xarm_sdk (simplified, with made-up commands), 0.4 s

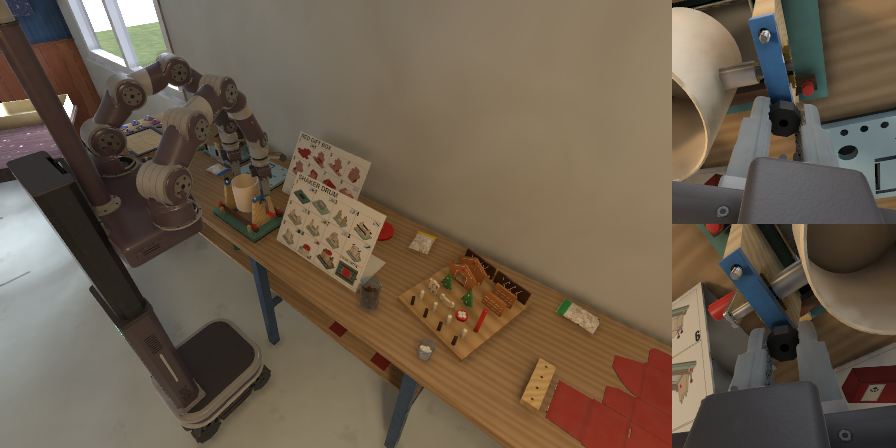R 472 -34 182, 0 0 -100, 38 93 0, 22. L 472 155 181, 0 1 -100, 38 92 1, 22. Base. Camera -209 -1006 993, 57 49 -65, 66 -76 0
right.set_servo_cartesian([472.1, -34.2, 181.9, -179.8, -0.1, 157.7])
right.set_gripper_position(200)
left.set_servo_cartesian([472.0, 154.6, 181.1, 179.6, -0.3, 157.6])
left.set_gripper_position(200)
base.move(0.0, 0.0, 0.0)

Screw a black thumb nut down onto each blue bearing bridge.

right.set_servo_cartesian([472.0, -34.2, 179.6, -179.8, -0.1, 157.7])
right.set_gripper_position(2)
left.set_servo_cartesian([472.0, 154.7, 179.1, 179.6, -0.4, 157.6])
left.set_gripper_position(3)
